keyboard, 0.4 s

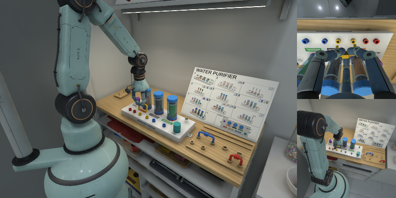R -63 465 803, 1 100 0, -32 0 95, 11, tips 0 -12 145, 10 5 145, -15 9 147. Base. Camera 591, -3 48 88, 100 5 0

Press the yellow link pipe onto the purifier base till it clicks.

> f2 s4 i4 e2 x11 middle 1 -1 -1
